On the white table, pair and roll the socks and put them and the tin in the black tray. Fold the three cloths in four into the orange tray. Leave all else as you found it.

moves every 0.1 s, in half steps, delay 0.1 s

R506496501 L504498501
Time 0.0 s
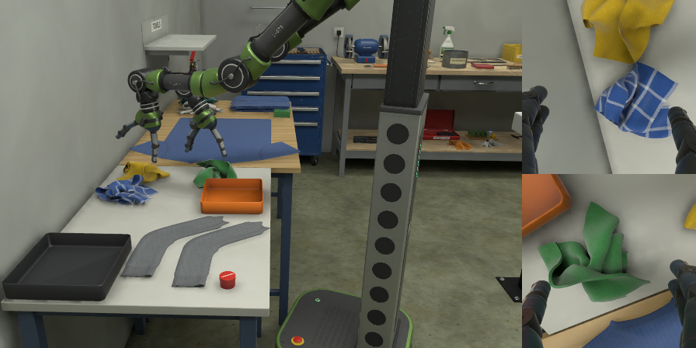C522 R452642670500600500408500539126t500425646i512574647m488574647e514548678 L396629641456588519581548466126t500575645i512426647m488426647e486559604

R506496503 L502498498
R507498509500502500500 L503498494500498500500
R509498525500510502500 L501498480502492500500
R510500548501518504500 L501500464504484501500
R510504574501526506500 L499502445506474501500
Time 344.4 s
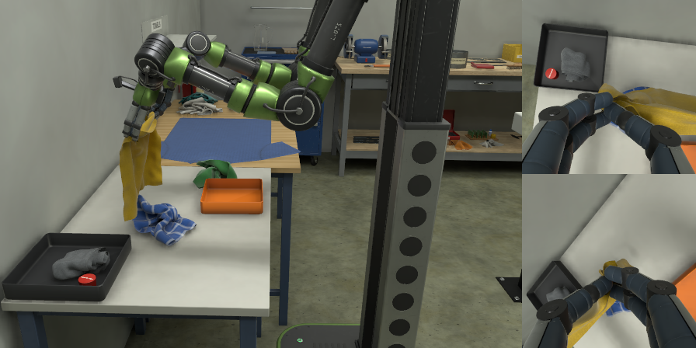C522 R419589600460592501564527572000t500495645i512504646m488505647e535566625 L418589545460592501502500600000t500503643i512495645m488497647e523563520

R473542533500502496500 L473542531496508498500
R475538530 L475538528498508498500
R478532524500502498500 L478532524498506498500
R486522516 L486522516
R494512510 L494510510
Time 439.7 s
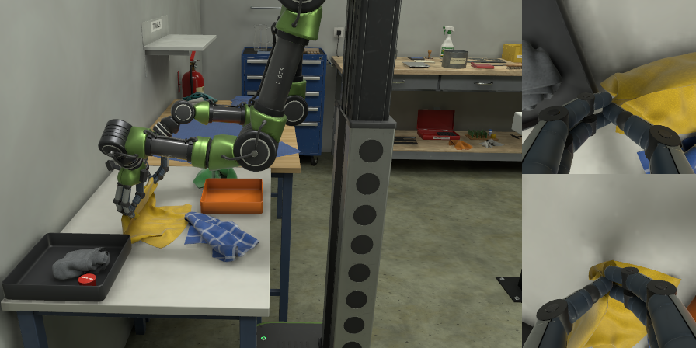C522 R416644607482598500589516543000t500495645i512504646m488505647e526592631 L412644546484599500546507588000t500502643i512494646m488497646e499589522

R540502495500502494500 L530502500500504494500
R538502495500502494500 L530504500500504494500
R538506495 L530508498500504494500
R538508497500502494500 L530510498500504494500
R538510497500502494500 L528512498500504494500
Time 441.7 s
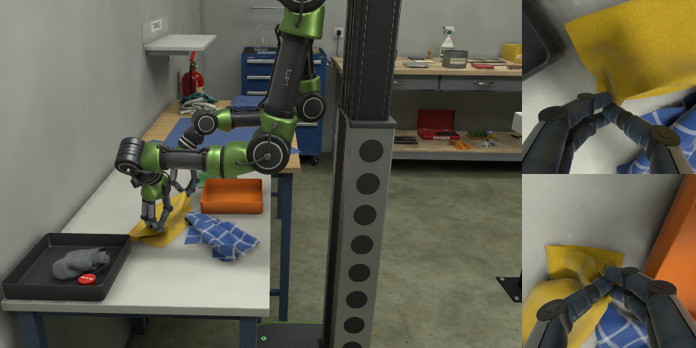C522 R441655604500600501592500539000t500495645i512504646m488505647e540590635 L431655546500600501557499582000t500502643i512494646m488497646e506590522

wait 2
R502500500 L502500500
R502502500 L502502500
R502506500 L502506498500502500500
R502510500498500500500 L502508498498504500500
R502512500 L502512498498506500500
R502516500 L502514500
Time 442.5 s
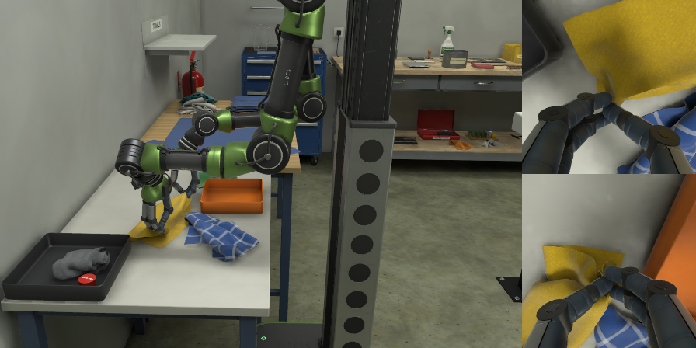C522 R441656604500600500592500539000t500495645i512504646m488505647e540590635 L431656546500600500558500582000t500502643i512494646m488497646e506590522

R500518502 L500516500500506500500
R498518500 L498516500500508500500
R494516500500502500500 L494516500500510500500
R492516500 L492516500500510500500
R490514500500502500500 L492516500500510502500
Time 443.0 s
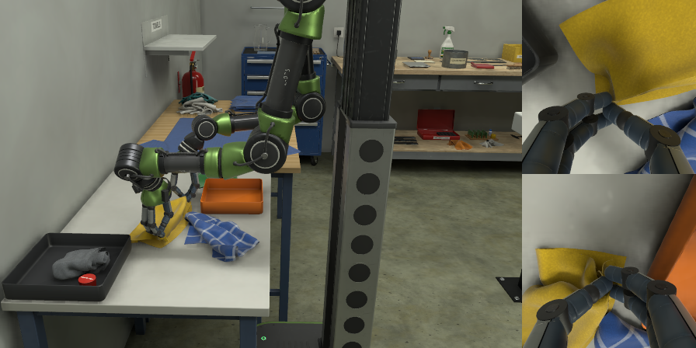C522 R441659604500600500592500539000t500495645i512504646m488505647e539590635 L431660546501600500562500578000t500502643i512494646m488499646e504590522

R488514500500502500500 L492514500500510502500
R488514500 L490512500500510500500
R488512500 L488512500500510500500
R490512500 L490510500500510500500
R490510500 L490508502500508500500
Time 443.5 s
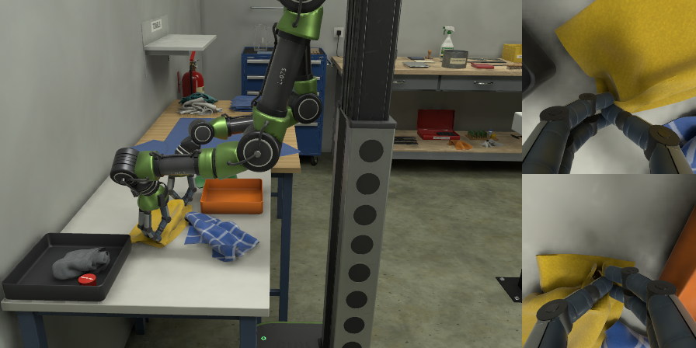C522 R438663604500600500593500538000t500495645i512504646m488505647e536591634 L428663546500600500568500574000t500501642i512497645m488499646e500589523

L494504502500506500500
hold
R500500500 L500502500
L502500500
hold
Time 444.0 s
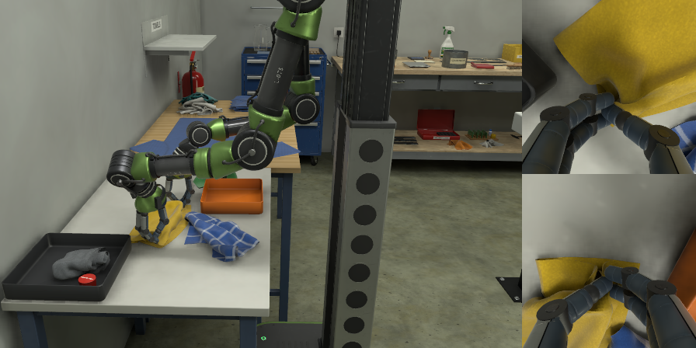C522 R436664604500600500593500538000t500495645i512504646m488505647e535591633 L427664546500600500571500571000t500501642i512497645m488499646e498588523

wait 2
R502500500
L502500500
R504502502 L502502500
hold
R506504504 L500502500
L500502500
hold
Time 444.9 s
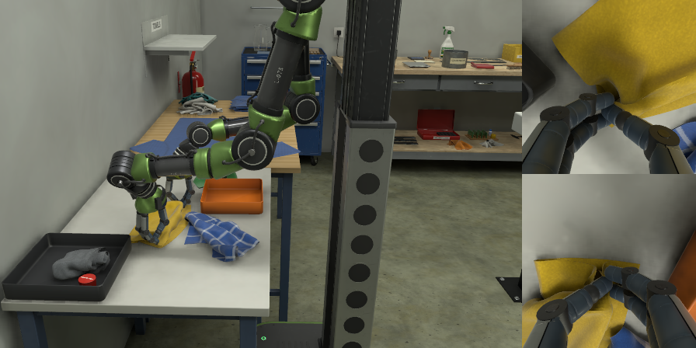C522 R437665605500600500593500538000t500495645i512504646m488505647e535591633 L427665546500600500571500571000t500501642i512497645m488499646e497588523

hold
R502500500
L502498500
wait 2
Rt500516490i500486493m500485492 Lt500489493i500509495m500511494
Rt500503496i500499497m500498496 Lt500502499i500497499m500498498
Rt500487500i500514500m500512499 Lt500518502i500485501m500486500
Rt500481501i500515500m500518500 Lt500520503i500483502m500479501
Rt500479502i500519501m500518501 Lt500520504i500484502m500483502
